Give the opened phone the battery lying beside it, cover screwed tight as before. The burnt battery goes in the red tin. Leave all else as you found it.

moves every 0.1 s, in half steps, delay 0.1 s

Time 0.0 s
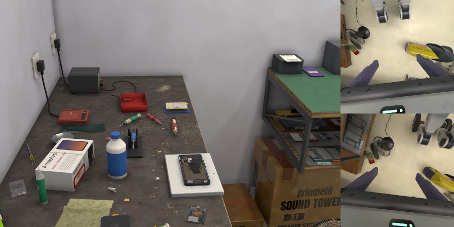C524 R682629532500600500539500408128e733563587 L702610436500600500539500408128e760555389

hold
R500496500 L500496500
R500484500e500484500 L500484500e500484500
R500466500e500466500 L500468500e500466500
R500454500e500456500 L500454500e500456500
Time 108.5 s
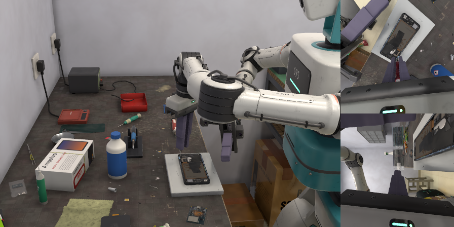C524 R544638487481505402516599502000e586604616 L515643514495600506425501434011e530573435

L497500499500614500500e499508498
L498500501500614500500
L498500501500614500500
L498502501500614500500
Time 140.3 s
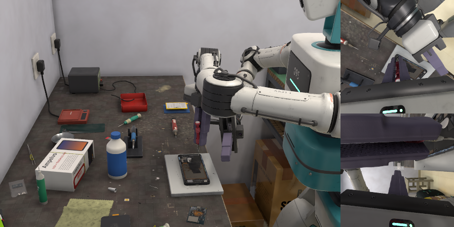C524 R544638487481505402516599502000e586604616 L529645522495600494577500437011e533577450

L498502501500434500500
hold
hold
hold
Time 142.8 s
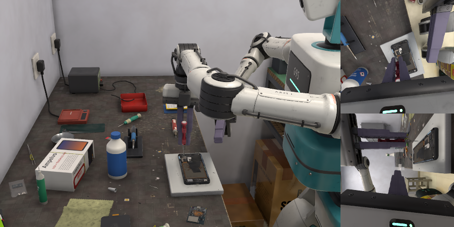C524 R541633508481506402516599503000e597591622 L516639511499600493599500487011e531574442

R481508549523498476540 L498506490513494501500e492508460
R482512525532498468540 L502506488522496500500
R483514507537500463538 L501506487529494497500
R483514500541502462500 L502506484532494498500
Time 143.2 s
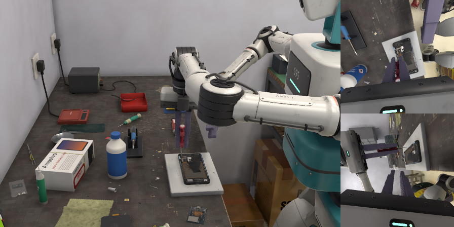C524 R537635519484524404532593518029e602585624 L515640508499600502600501492011e530575433

R482516499543506461500 L502508484532492498500
R483516500543512463500 L502506484532492498500
R482516503544514465500e435458483 L502506484533494497500e505520455
R480516504548520463500 L501506482536494498500e526538405
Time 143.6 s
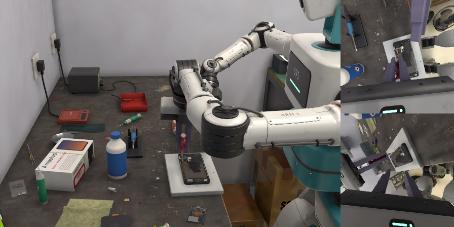C524 R533638519492556418557571542046e594581622 L515642504499596526600501499011e531583413

R476516505555526465500 L503508480540492499500
R476516505561532469500 L504512483543492500500
R474514510564538472500 L502514488546494501500
R472512511566542478500e398406397 L503516490546494503500
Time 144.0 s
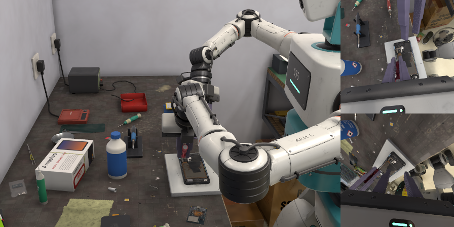C524 R528642520498586449579533551046e574567613 L516643501497584554600500504011e539593393

R473510507563540485500e405416377 L501516493542494502500
R481516495551532492500 L502512495533496502500
R491524484533524497500 L501506497522496502500
R497528477517514500500 L500502500
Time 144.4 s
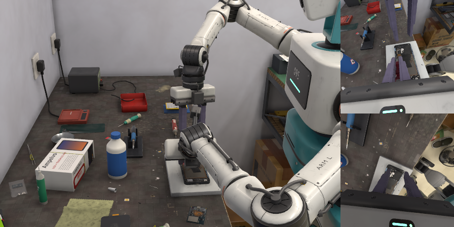C524 R523645522501600493594502534046e554550589 L516646499493564577600500508011e551604379

R502530478
R500524485
R501516493
hold
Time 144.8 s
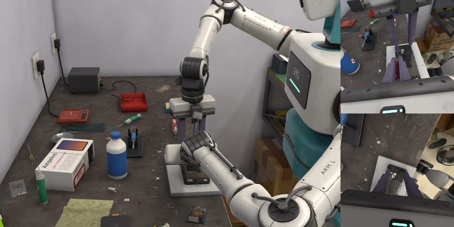C524 R522651517501600501596499528046e548551579 L516647499492560579600500510011e553606377

hold
R500500500
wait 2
R499506498
R499510498501500497500
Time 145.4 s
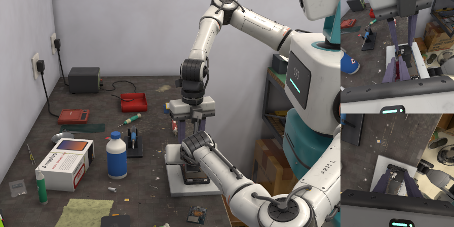C524 R522651517501600500596499528046e548551579 L516647499492560579600500510011e553606377

R500508500
R500506500
R500506500 L501502502
R500508500 L500504504
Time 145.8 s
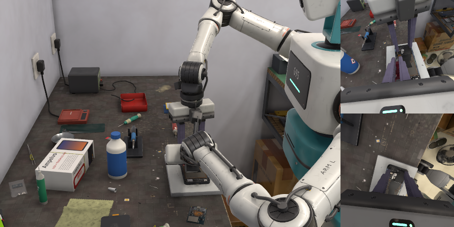C524 R522653517502600501596498528046e547552579 L516647499492560579600500510011e553606377

R500510500 L498504505
R500512500 L498504505
R500514500 L499504503
R500514500 L499504503
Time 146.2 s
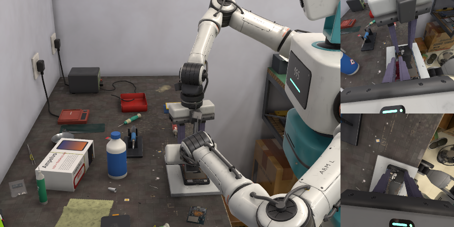C524 R522654517501600501596499528045e547553578 L516647500492560579600500509011e553606378

L499504503
hold
hold
hold
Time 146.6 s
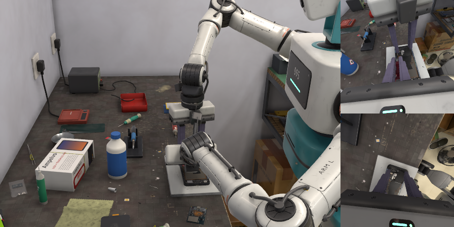C524 R522655517501600501596499528045e547553578 L516648500492560579600500510011e552607379

L499506503
L499512507
L497512510
R503512501499500498500 L497508508
L499508507500500500500
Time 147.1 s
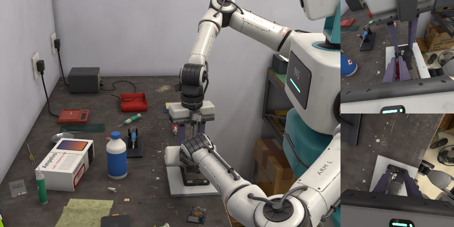C524 R522655517501600501596499528045e547553578 L516650501492560579600500509011e552608380

R502510499 L497508510
L498508512
L498508512
L497510514
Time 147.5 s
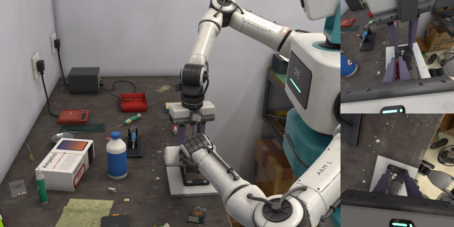C524 R522655517500600501596499528046e547553578 L516650502492560579600500509011e552608380

L498510516
hold
L499510513
hold
